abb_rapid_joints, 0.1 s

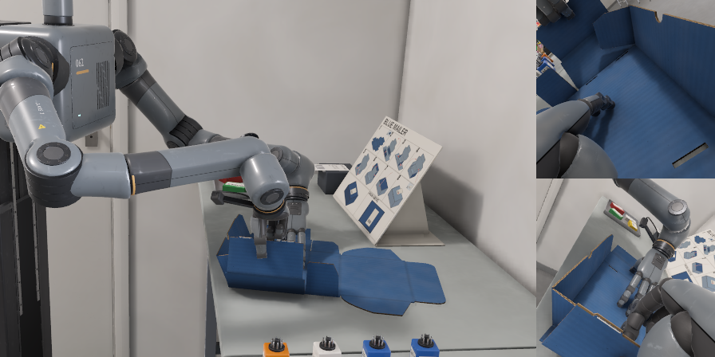R joints 36 49 -35 92 96 -73 -61, 561 -162 105, 1 10 -100, 0 100 10, 1, tips 18 27 110, 24 42 104, 6 46 68, -13 41 57. L joints 29 25 -30 80 64 -72 -55, 570 97 -5, 1 3 -100, -13 99 3, 96, tips 20 38 106, 33 -137 101, 6 -148 102, -21 -140 102. Torso joints 746. Base. Camera 764 -1369 600, -16 95 -27, 98 18 5
T_ROB_R: MoveAbsJ [36.2,49.4,-34.6,91.6,96.5,-72.6,-60.6], vmax, fine, tool0;
T_ROB_R: g_MoveTo 0.6;
T_ROB_R: Set_thumb [17.6,26.9,110.4];
T_ROB_R: Set_index [23.6,42.3,104.2];
T_ROB_R: Set_middle [5.6,45.9,68.1];
T_ROB_R: Set_ring [-13.4,41.1,57.5];
T_ROB_L: MoveAbsJ [29.5,24.6,-30.5,80.3,64.0,-71.8,-54.9], vmax, fine, tool0;
T_ROB_L: g_MoveTo 96.0;
T_ROB_L: Set_thumb [19.7,37.8,105.7];
T_ROB_L: Set_index [32.7,-137.3,101.2];
T_ROB_L: Set_middle [5.6,-148.3,101.8];
T_ROB_L: Set_ring [-21.4,-139.9,101.6];
Set_torso [745.6];
Set_base [0.0,0.0,0.0];

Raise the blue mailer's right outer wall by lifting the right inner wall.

T_ROB_R: MoveAbsJ [41.6,47.1,-40.3,95.0,88.9,-73.5,-50.4], vmax, fine, tool0;
T_ROB_R: g_MoveTo 0.0;
T_ROB_R: Set_thumb [18.8,38.6,101.8];
T_ROB_R: Set_index [22.6,35.1,98.9];
T_ROB_R: Set_middle [5.6,45.3,66.2];
T_ROB_R: Set_ring [-13.2,41.2,57.2];
T_ROB_L: MoveAbsJ [30.5,23.6,-32.2,76.6,63.4,-71.9,-55.9], vmax, fine, tool0;
T_ROB_L: Set_thumb [17.4,35.2,107.6];
T_ROB_L: Set_index [31.9,-131.9,105.9];
T_ROB_L: Set_middle [5.6,-138.3,110.9];
T_ROB_L: Set_ring [-20.6,-135.9,105.4];
Set_torso [744.3];
